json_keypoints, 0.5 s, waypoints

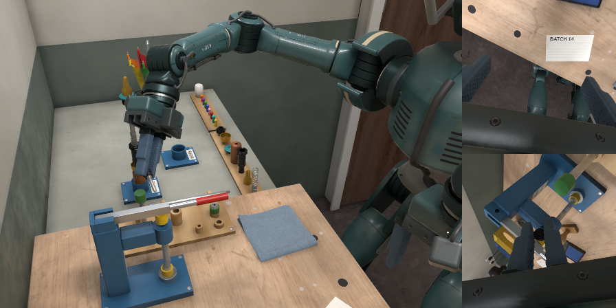R 624 -226 998, 50 50 -71, -70 -24 -67, 13. L 443 224 1030, 0 0 -100, 0 -100 0, 110. Base. Camera 824 343 1440, -46 -68 -57, -83 55 1
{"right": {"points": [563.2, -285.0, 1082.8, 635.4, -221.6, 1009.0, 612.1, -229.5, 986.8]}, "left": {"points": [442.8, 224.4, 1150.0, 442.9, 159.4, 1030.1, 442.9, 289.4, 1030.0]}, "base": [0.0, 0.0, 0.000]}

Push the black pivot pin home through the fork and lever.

{"right": {"points": [625.0, -312.8, 1049.9, 703.1, -237.4, 996.9, 682.8, -232.9, 980.2]}, "left": {"points": [442.9, 224.4, 1150.0, 443.0, 159.3, 1030.0, 442.9, 289.3, 1029.9]}}
